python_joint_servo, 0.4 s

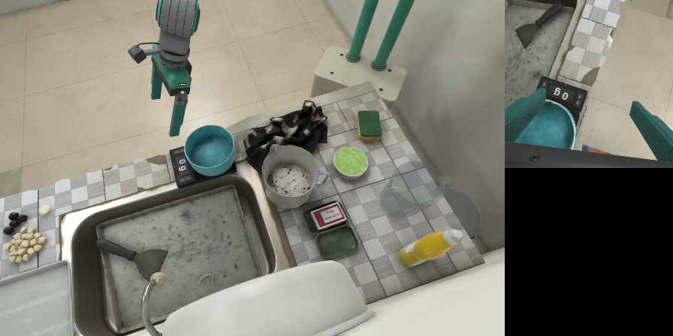R joints 85 98 -93 108 76 -72 -118, 602 -372 197, 34 -22 -91, -56 -83 0, 128. Camera 915 91 856, -37 -24 -90, -47 88 -5
arm.servo_j([1.475, 1.713, -1.627, 1.889, 1.325, -1.257, -2.064])
arm.gripper.move(0.128)

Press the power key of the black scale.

finish()
